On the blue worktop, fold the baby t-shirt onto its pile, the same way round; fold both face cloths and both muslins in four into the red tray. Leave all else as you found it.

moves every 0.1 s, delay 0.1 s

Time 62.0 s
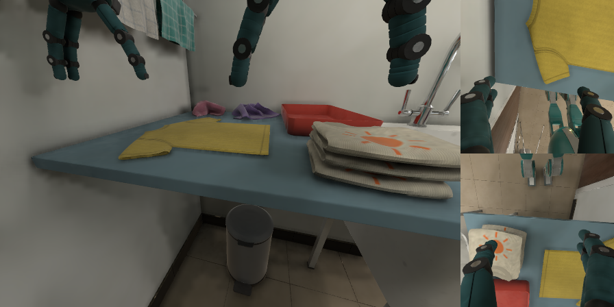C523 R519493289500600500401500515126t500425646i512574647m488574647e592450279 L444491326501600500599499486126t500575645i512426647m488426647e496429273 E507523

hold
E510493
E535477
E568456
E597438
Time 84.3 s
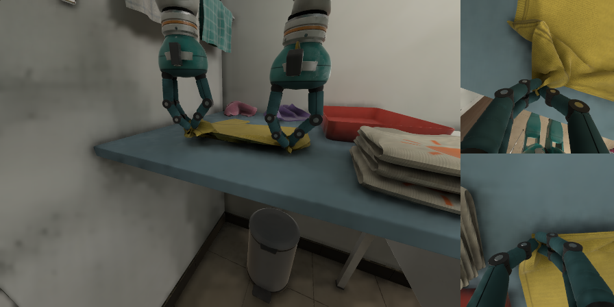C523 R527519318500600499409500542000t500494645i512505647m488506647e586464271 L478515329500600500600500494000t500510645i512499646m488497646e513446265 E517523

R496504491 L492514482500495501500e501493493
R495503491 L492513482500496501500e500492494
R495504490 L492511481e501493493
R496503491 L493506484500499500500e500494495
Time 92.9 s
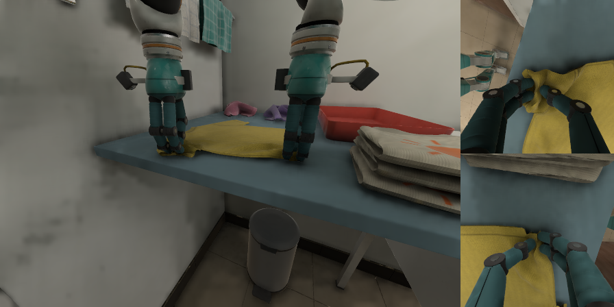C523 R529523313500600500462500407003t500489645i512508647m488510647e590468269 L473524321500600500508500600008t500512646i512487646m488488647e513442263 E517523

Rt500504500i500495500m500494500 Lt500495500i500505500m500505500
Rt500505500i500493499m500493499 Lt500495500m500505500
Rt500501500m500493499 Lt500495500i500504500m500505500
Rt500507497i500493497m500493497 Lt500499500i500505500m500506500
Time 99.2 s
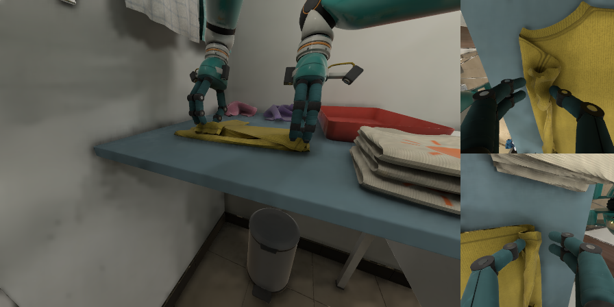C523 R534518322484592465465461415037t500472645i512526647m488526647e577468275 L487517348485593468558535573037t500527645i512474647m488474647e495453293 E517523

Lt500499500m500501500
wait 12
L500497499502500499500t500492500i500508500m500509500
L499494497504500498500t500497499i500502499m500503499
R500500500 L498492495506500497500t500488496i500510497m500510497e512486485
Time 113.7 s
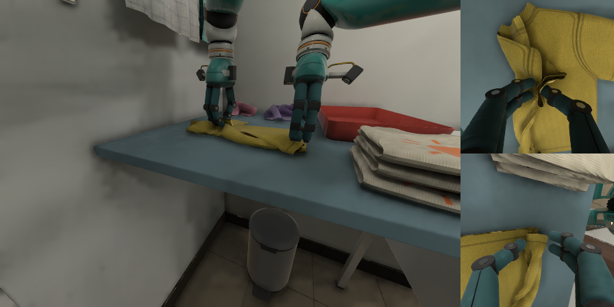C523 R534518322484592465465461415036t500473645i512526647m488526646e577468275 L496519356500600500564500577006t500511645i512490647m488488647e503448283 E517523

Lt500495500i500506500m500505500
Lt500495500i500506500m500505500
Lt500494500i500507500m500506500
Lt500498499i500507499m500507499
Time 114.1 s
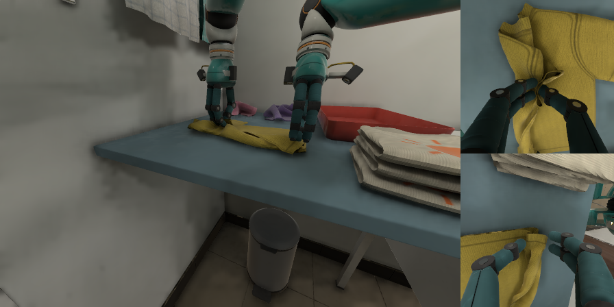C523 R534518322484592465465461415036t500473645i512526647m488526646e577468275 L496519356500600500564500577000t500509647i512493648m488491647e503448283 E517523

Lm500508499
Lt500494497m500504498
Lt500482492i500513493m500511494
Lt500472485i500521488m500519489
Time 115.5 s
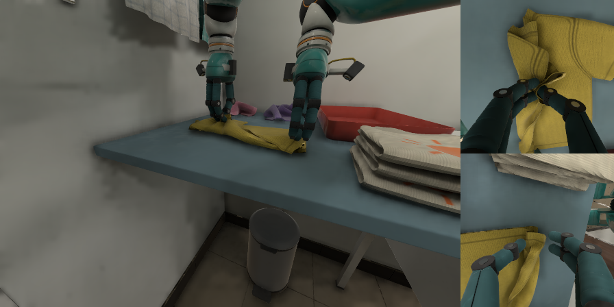C523 R534516322486594470464467413036t500473645i512526647m488526646e580467274 L495515355500600500562500578000t500507646i512495648m488495646e504446281 E517523

R498492499507500497500 L495484492500496500500
R498492499507500497500e509490496 L493486490499494500500
R497492497507500497500 L491487488500494500500
R497492497508500497500 L490488486500494500500e504488489
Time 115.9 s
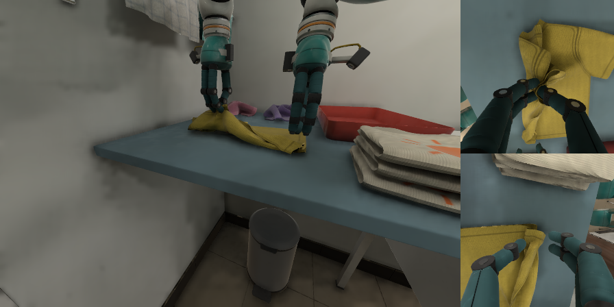C523 R533513321491597480463478410036t500473645i512526647m488526646e583463273 L492508351500600500556500583000t500507646i512495648m488495646e506442278 E517523

R497494497508500497500 L490491485500494500500
R497494498506500497500 L491493487500495500500
R497496498504500498500 L493496490499496501500
L496498495
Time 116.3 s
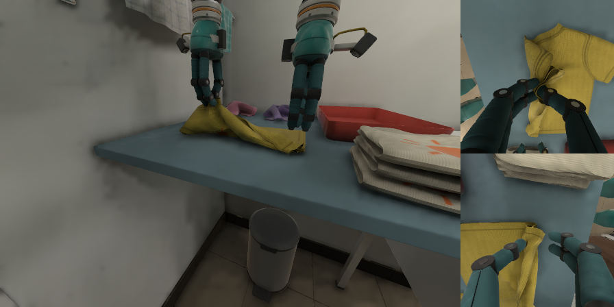C523 R532510321495599489462488408036t500473645i512526647m488526646e585461272 L489504346500600500550500586000t500507646i512496648m488495646e507439274 E517523

hold
hold
hold
hold
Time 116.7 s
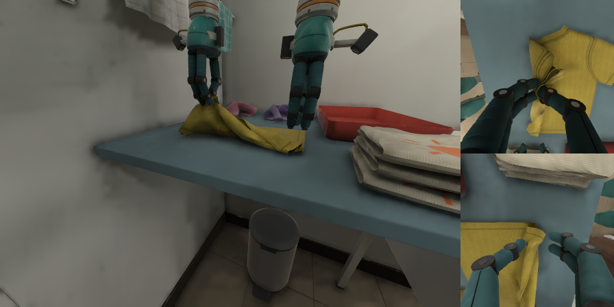C523 R532510320496600491462490408036t500473645i512526647m488526646e586461272 L488504345499600500549501587000t500507646i512496648m488495646e507439273 E517523

L499502498
L497504496500499499500
L496507493
L494509491501498500500
L494511491
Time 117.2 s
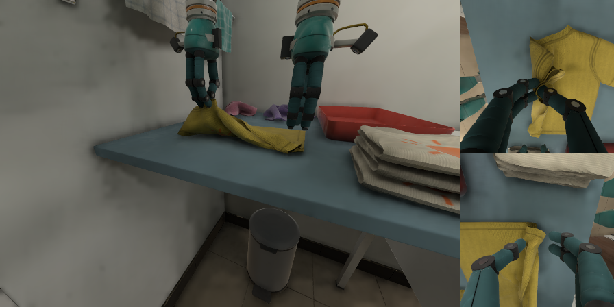C523 R532510320496599491462490408036t500473645i512526647m488526646e586461272 L486506343500600499548500588000t500507646i512496648m488495646e508440272 E517523

L494512491500498500500
L495512491499497500500
L495512492500497500500
L494512492500497500500
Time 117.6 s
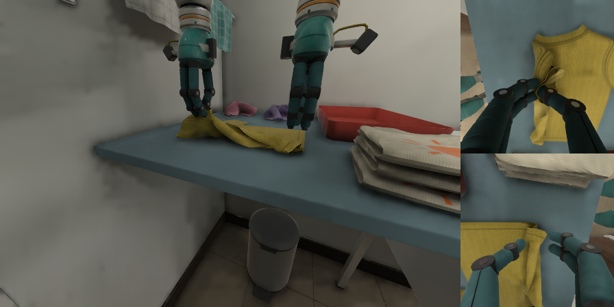C523 R532510320496599491462490408036t500473645i512526647m488526646e586461272 L484511339500600500544500590000t500507646i512496648m488495646e510443270 E517523

L494512492500497500500e502502497
L495512493500497500500e502502497
L495512493500497500500e502504498
L495513492500497500500e503506497
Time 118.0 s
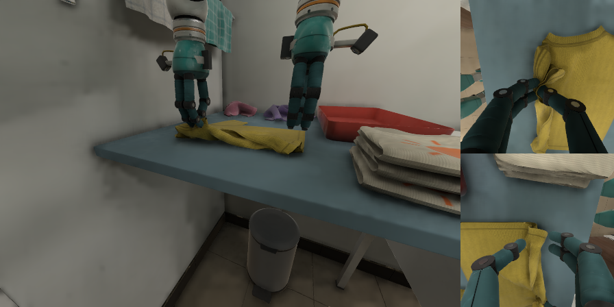C523 R532510320496600491462490408036t500473645i512526647m488526646e586461271 L481516336500600500540500591000t500507646i512496648m488495646e511444269 E517523

L495511492500496500500e503504496
L496509493
L497506494500498500500
L498503497
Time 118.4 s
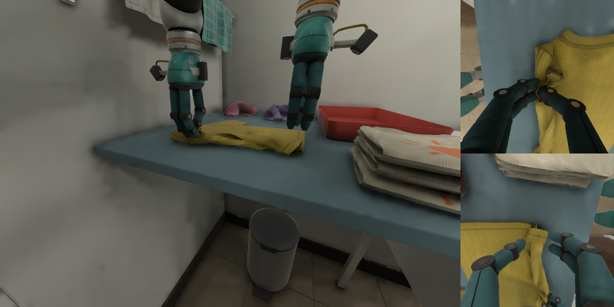C523 R531510320496599491462490408036t500473645i512526647m488526646e586461272 L479521333500600500536500593000t500507646i512496648m488495646e512445268 E517523

hold
hold
hold
L501499501500502500500
L502498503500504500500
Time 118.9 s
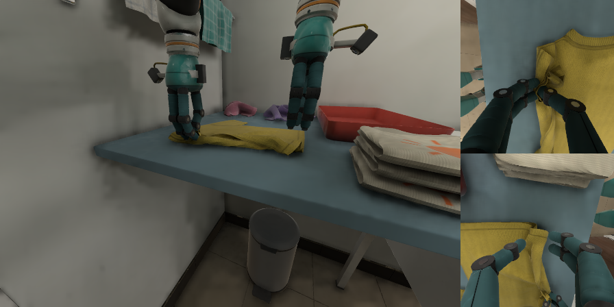C523 R532510320496599491462490408036t500473645i512526647m488526646e586461272 L479521332500600500536500593000t500507646i512496648m488495646e512446267 E517523

L503498505500506500500
L504498507500508500500
L504499508500509500500
L504500507500508500500
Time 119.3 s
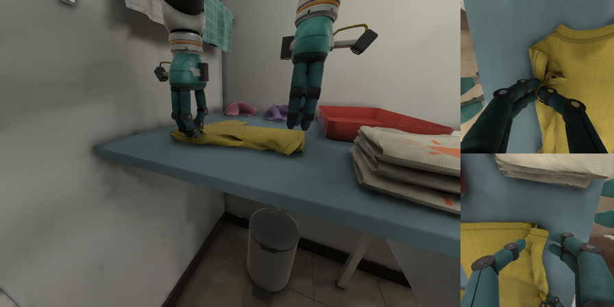C523 R532510320496599491462490408036t500473645i512526647m488526646e586461272 L481520335500600500547500589000t500507646i512496648m488495646e512446269 E517523

L503500506500507500500
L502500504500505500500
L501501502
hold
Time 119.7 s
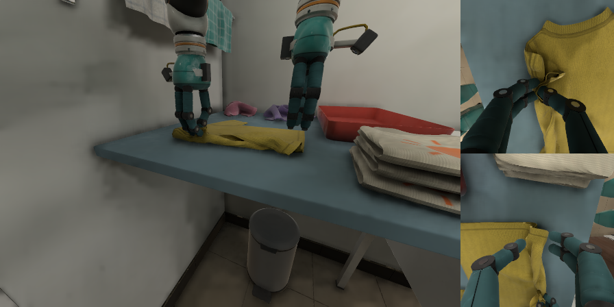C523 R532510320496599491462490408036t500473645i512526647m488526646e586461272 L482521336500600500553500585000t500507646i512496648m488495646e511446270 E517523

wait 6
L501500501t500473483i500522487m500519490
L502500503t500488492i500508493m500506495
L502500503t500504498i500493498m500493499
L501499503t500510499i500489499m500489500
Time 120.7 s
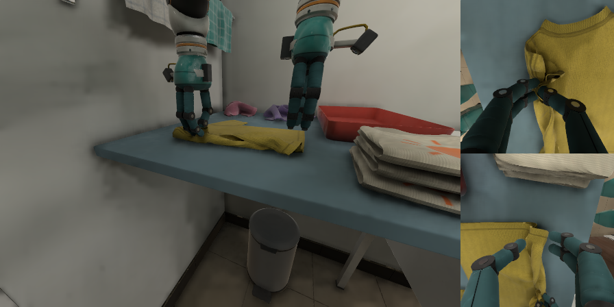C523 R532510320496599491462490408036t500473645i512526647m488526646e586461272 L482521337500600500553500585000t500507646i512495648m488495646e511446270 E517523

L501499503t500512501i500488500m500488501
L501500502
L501500501t500503501i500497501m500497501
hold
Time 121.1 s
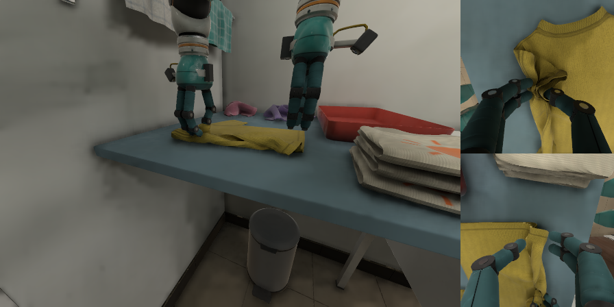C523 R531510320496599491462490408036t500473645i512526647m488526646e586461272 L483521338500600500553500585018t500518645i512483646m488483646e511446271 E517523

Lt500497499i500502500m500502500
Lt500492497i500506498m500505498
Lt500491497i500507498m500506498
Lt500495499i500504499m500504499
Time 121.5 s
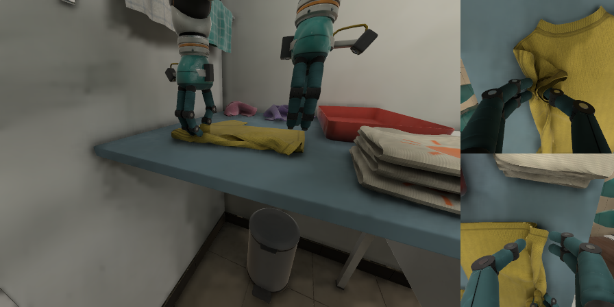C523 R532510320496599491462490408036t500473645i512526647m488526646e586461272 L483520338500600500553500585011t500514644i512486646m488486646e511446271 E517523

Lt500500501i500501500m500501500
hold
Lm500499501
hold
Lt500501501i500499501
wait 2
L500498501
L500495502
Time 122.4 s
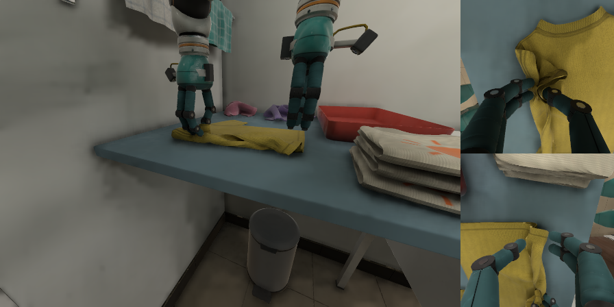C523 R532510320496599491462490408036t500473645i512526647m488526646e586461272 L483520338500600500553500585009t500513645i512487647m488487646e511446271 E517523

L500494503
L501494503
hold
L500499500
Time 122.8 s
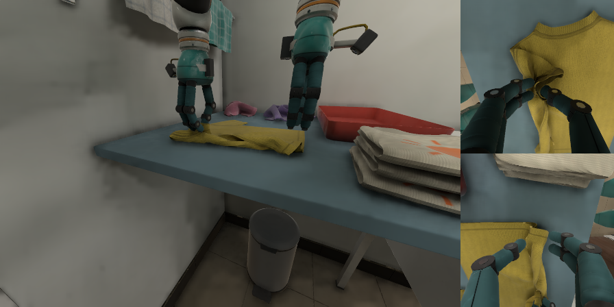C523 R532510320496599491462490408036t500473645i512526647m488526646e586461272 L483518339500600500553500585009t500513645i512487647m488487646e510445271 E517523

hold
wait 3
L501500501t500498499i500502499m500502500
L502500502t500489495i500509496m500509497
L502500503t500479489i500517493m500517493
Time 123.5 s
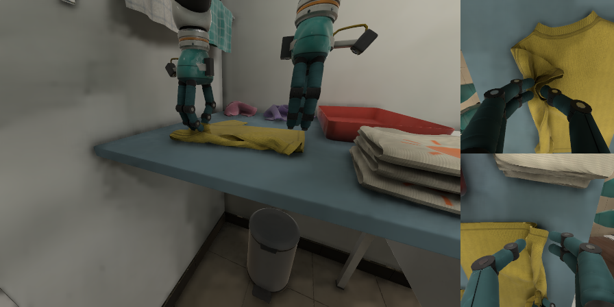C523 R532510320496599491462490408036t500473645i512526647m488526646e586461272 L483518340500600500553500585007t500512645i512488646m488488646e510445272 E517523

L501500503t500474485i500521490m500521490e498497502
L501500503
Li500518491
L500501501m500518491
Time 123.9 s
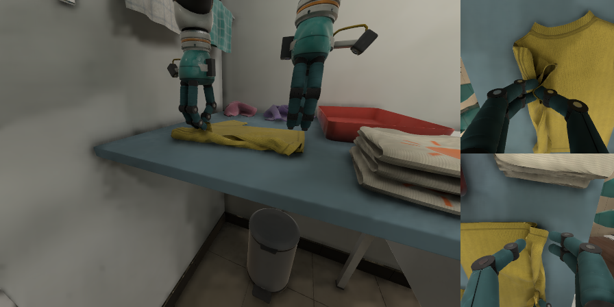C523 R531510320496600491462490408036t500473645i512526647m488526646e586461271 L484518341500600500553500585000t500504642i512494644m488493644e509445272 E517523

hold
hold
hold
L502499503498501501500
L504498506495503502500
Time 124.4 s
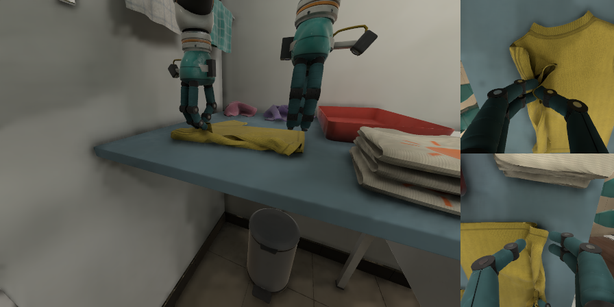C523 R531510320496599491462490408036t500473645i512526647m488526646e586461271 L484518341500600500553500585000t500504642i512494644m488493644e509445273 E517523

L505498509492504503500
L506498511491505504500
L507499513491505504500
L507500512491504503500t500479487
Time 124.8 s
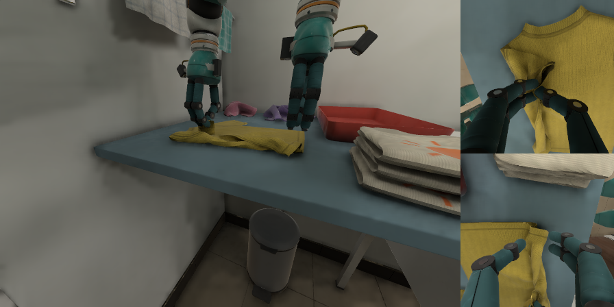C523 R531510320496599491462490408036t500473645i512526647m488526646e586461271 L486517344495599490557511581000t500504642i512494644m488494644e506446279 E517523

L507502512491504503500
L507503511492504503500
L506504509494504502500
L505503506495503501500e489512513
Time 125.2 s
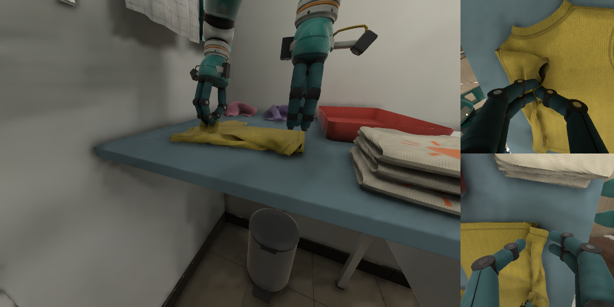C523 R531510320496599491462490408036t500473645i512526647m488526646e586461271 L489518349488596476562526574000t500504642i512494644m488494644e497452290 E517523

L503502503
hold
hold
hold
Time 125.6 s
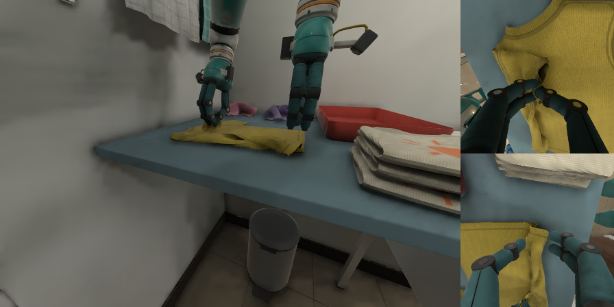C523 R531510320496599491462490408036t500473645i512526647m488526646e586461271 L490518351487595473563529572000t500504642i512494644m488494644e496454292 E517523

R496500502503500501500t500496500i500504500m500504500 L500500501
R491499503507501503500t500488500i500512500m500512500 L501501503
R485498504511502504500 L502501504501501499500
R481498504514503505500 L503502505
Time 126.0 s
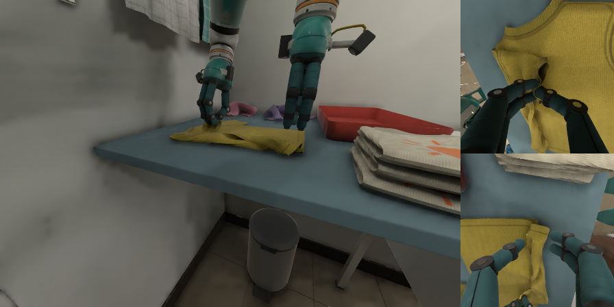C523 R530510321494600496462494408042t500470646i512529647m488529646e587461271 L491519351487596473563528572000t500504642i512494644m488494644e495454293 E517523

R479498504515503506500 L503502505
R480499504515502507500 L502502505500501500500
R480500504513502506500 L502501505501501499500
R481502504511501505500 L503502505501501499500
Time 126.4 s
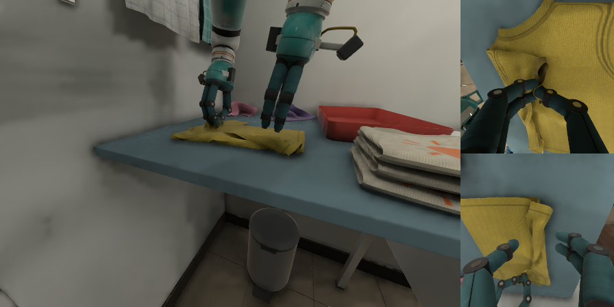C523 R520509324485597521457513411059t500461645i512537647m488537646e590464269 L492519353488596474565527571000t500504642i512494644m488494644e494455295 E517523

R480506503509500504500 L503502505501501499500
R481510503508500504500 L502502505501501499500
R481513503508500504500 L502502505501502499500
R482514502508500503500e496509502 L503503504
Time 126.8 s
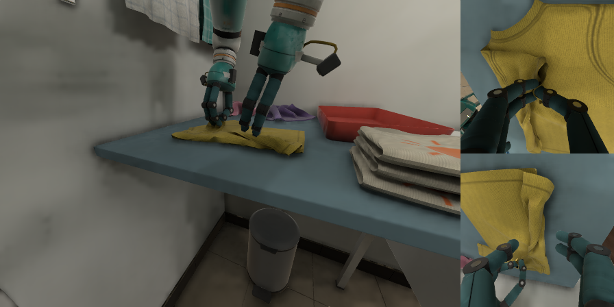C523 R512512326480592534455522413059t500461645i512537647m488537646e588468270 L493520356489596476566525571000t500504642i512494644m488494644e492456296 E517523

R485512501507500503500 L502502504501501500500
R490509501505500502500 L501501503
R495505500 L501500501501500499500
L500500500
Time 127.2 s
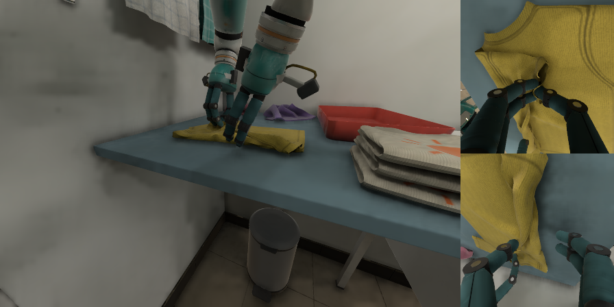C523 R506516327478588542454528416059t500461645i512537647m488538646e587470271 L494521357489597477567524570000t500504642i512494644m488494644e491456297 E517523

R500500500
hold
hold
hold
R500499503
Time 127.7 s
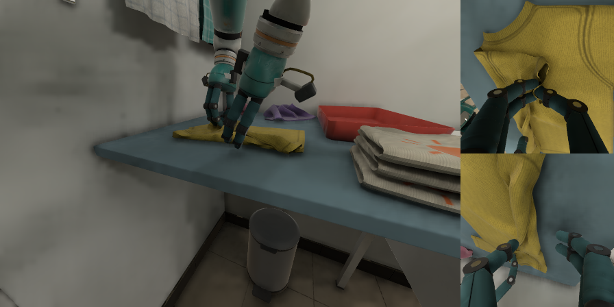C523 R506517327478588542454529416059t500461645i512537647m488538646e587471271 L494521357490597478567523570000t500504642i512494644m488494644e492456296 E517523

R500498506
R500497510
R501497512
R503498513
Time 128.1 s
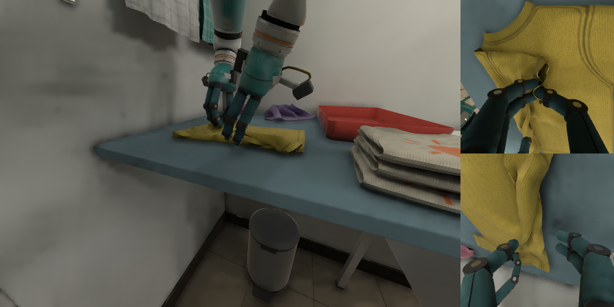C523 R506516331478588542455529416059t500461645i512537647m488538646e586470271 L494521357490597478567523570000t500504642i512494644m488494644e492456296 E517523

R504500513
R506502513
R508503512
R508503509500501499500
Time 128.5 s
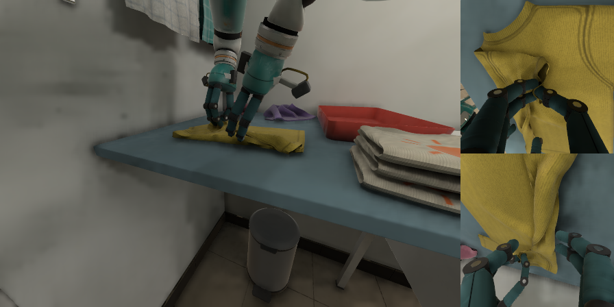C523 R508516336477588542455529416059t500461645i512537647m488538646e585470272 L494521357490597478567523570000t500504642i512494644m488494644e492456296 E517523

R508502505500501498500
R510501502499501497500
R513501500498501496500
R514501498498501495500
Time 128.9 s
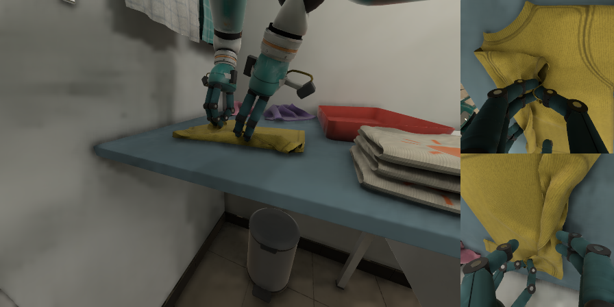C523 R512517338481589541454529416059t500461645i512537647m488538646e586470271 L494521357490597478567523570000t500504642i512494644m488494644e492456296 E517523

R514500497498501495500
R513500497497500495500
R512500497497500495500
R513500497498501495500
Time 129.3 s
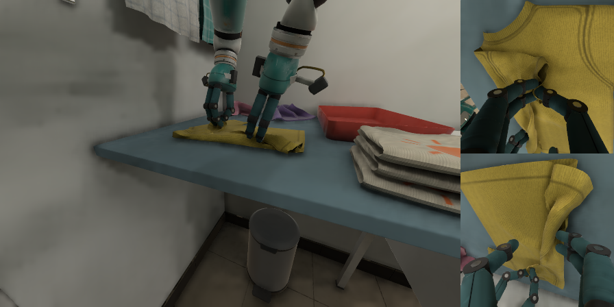C523 R518517336488592538456529415059t500461645i512537647m488538646e587468271 L494521357490597478567523570000t500504642i512494644m488494644e492456297 E517523

R512500497498501495500
R510501498498501496500
R507501498
R504500499500500499500
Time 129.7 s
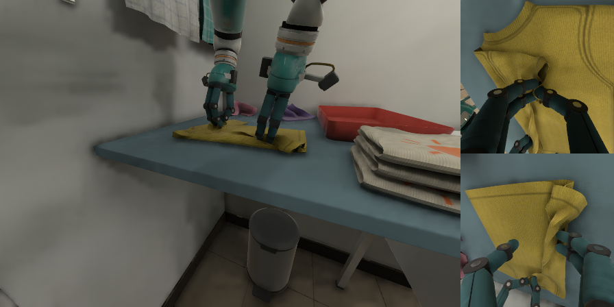C523 R523517335494593535457529415059t500461645i512537647m488538646e588466271 L494521357490597478567523570000t500504642i512494644m488494644e492456296 E517523

R501500500500500499500
hold
hold
hold
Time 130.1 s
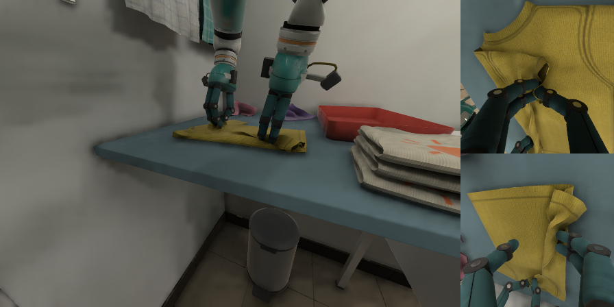C523 R524517335495593535457530415059t500461645i512537647m488538646e588466270 L494521357490597478567523570000t500504642i512494644m488494644e492456297 E517523

R498497496t500504500i500496500m500496500
R496494492t500512500i500488500m500488500
R495491489499501500500t500512500i500488500
R495490486498503501500t500512500i500488500m500488500
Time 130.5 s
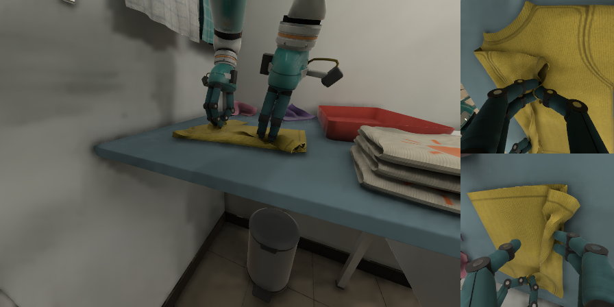C523 R522515332495594535456529415042t500470646i512529647m488529647e588465270 L494521357490597478567523570000t500504642i512494644m488494644e492456297 E517523

R499490485496508502500t500511500i500489500m500489500
R503492485494512502500t500508498i500494499m500494499
R507493485492514502500t500503500i500497500m500498500
R509494485492514503500t500505499i500496499m500496499
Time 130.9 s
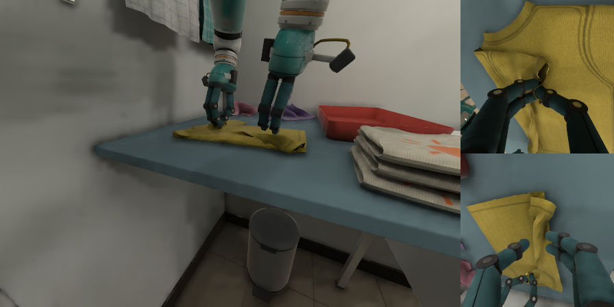C523 R523512326497596529445523420024t500480645i512521646m488521646e589463270 L494521357490597478567523570000t500504642i512494644m488494644e492456297 E517523

R510495487492514503500t500514495i500488497m500489497e506494496
R510497488492514502500t500502500i500498500m500499500
R509498490493514503500t500509497i500492498m500493498
R508501490494515503500t500493503i500504502m500504502
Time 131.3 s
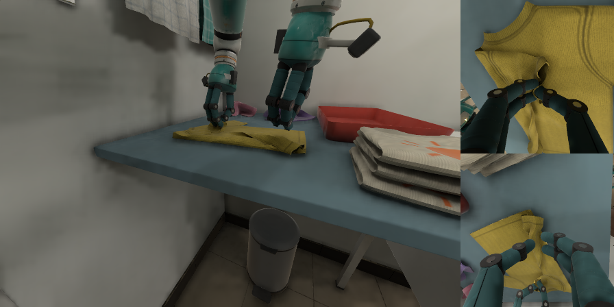C523 R527510320497598519428511431011t500487643i512514645m488515645e591462269 L494521357490597478567523570000t500504642i512494644m488494644e491456296 E517523

R507500491495515503500t500494502
R506500492495515504500
R506500493495515504500 L500500500
R506500494495515503500
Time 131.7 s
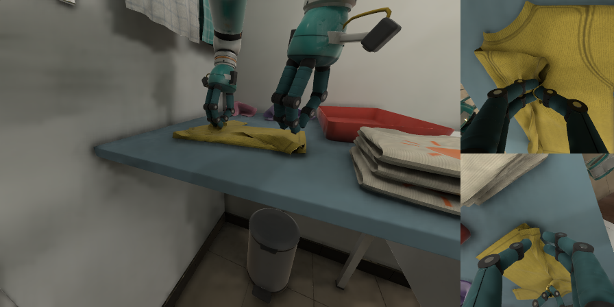C523 R530510316495599512414502449019t500482645i512517647m488518646e594463267 L494521357490597478567523570000t500504642i512494644m488494644e491456297 E517523

R505500494495514503500i500501500
R505500495495514504500
R504500497496512503500
R503500499497509502500
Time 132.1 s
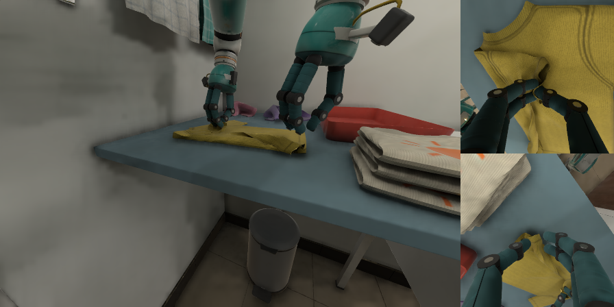C523 R532510313492599506405494468020t500481645i512518647m488518647e596464266 L494521357490597478567523570000t500504642i512494644m488494644e491456297 E517523

hold
hold
hold
L501500503502500500500t500483489i500515492m500515492
L503500505503500499500t500497497i500503498m500503498
